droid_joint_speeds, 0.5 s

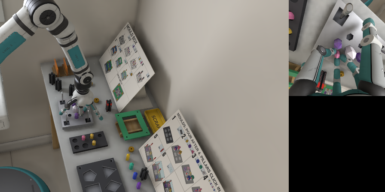R joints -12 46 115 0 18 -54, 498 94 39, 0 0 -100, 40 91 0, 16, tips 0 -17 146, 97 -32 142, 9 12 146, -9 13 147, -98 -32 141. Torso joints 780. Base. Camera 204 -952 1335, 36 60 -72, 92 -36 15

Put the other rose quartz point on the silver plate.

[0.00, -0.08, 0.03, 0.00, 0.05, 0.00, 0.84, 0.000, -0.001, -0.001, 0.029, -0.008, -0.022, 0.000, 0.001, -0.001, 0.001, 0.001, 0.000, -0.023, -0.009, -0.018, 0.000, 0.000, 0.000, 0.000]
